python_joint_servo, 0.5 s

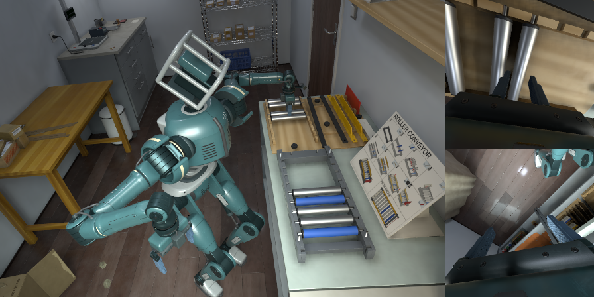R joints 136 100 -112 126 -81 114 -150, 278 -420 202, 0 0 -100, 0 100 0, 110. L joints 100 133 -99 104 -97 89 7, 109 633 71, 1 0 -100, 59 -81 0, 39. Torso joints 343. Base. Camera 770 -695 972, -53 59 -61, 79 60 -12
right.servo_j([2.381, 1.747, -1.954, 2.204, -1.421, 1.983, -2.626])
right.gripper.move(0.110)
left.servo_j([1.738, 2.325, -1.723, 1.809, -1.689, 1.560, 0.119])
left.gripper.move(0.039)
torso.move(0.343)
base.move(0.000, 0.000, 0.000)

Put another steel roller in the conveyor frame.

right.servo_j([2.380, 1.747, -1.954, 2.204, -1.422, 1.982, -2.627])
left.servo_j([1.771, 2.324, -1.842, 1.789, -1.733, 1.471, 0.119])
